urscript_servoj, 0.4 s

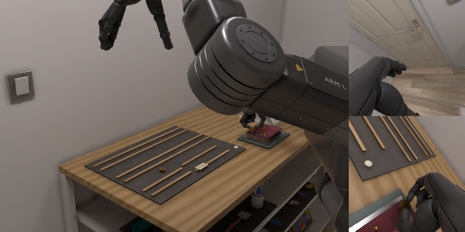R joints -45 39 65 83 86 -69 -51, 130 -676 50, 0 3 -100, 100 -7 0, 7, tips 18 31 107, 18 61 108, 6 45 63, -10 43 56, -22 42 51. L joints 112 22 -61 88 74 -112 59, 466 82 531, 0 0 -100, -100 0 0, 96, tips 15 12 123, 21 -106 124, 4 -106 125, -13 -107 122, -28 -104 102. Torso joints 360. Base. Camera 331 787 646, 8 -93 -35, -100 -9 0
servoj([-0.7875, 0.6849, 1.1358, 1.4565, 1.4932, -1.1977, -0.8880]) # right
rq_move(236) # right
set_thumb([0.018, 0.031, 0.107]) # right
set_index([0.018, 0.061, 0.108]) # right
set_middle([0.006, 0.045, 0.063]) # right
set_ring([-0.010, 0.043, 0.056]) # right
set_little([-0.022, 0.042, 0.051]) # right
servoj([1.9475, 0.3910, -1.0622, 1.5382, 1.2870, -1.9497, 1.0291]) # left
rq_move(0) # left
set_thumb([0.015, 0.012, 0.123]) # left
set_index([0.021, -0.106, 0.124]) # left
set_middle([0.004, -0.106, 0.125]) # left
set_ring([-0.013, -0.107, 0.122]) # left
set_little([-0.028, -0.104, 0.102]) # left
set_torso([0.360])
set_base([0.000, 0.000, 0.0000])

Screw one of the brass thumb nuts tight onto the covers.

servoj([-0.7780, 0.6792, 1.1234, 1.4497, 1.4835, -1.1819, -0.9016]) # right
rq_move(255) # right
set_thumb([0.018, 0.035, 0.105]) # right
set_index([0.019, 0.057, 0.106]) # right
set_middle([0.006, 0.044, 0.063]) # right
set_little([-0.021, 0.042, 0.051]) # right
servoj([1.9476, 0.3898, -1.0626, 1.5371, 1.2866, -1.9495, 1.0290]) # left
set_base([0.000, 0.000, 0.0002])
